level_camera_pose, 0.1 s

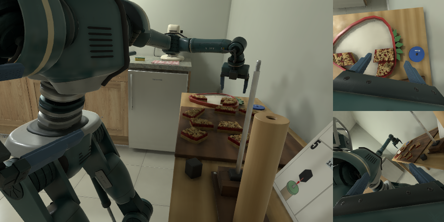R -153 93 257, 43 0 90, 72 60 -34, 110. L 325 227 978, 16 92 35, 90 1 -44, 90. Base. Camera 314, 2 34 94, 100 -5 0
R462523314543500590572560466110 L581557495516592535590501456090 B500500500

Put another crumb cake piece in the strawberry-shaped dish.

L583557489519594529584501445090
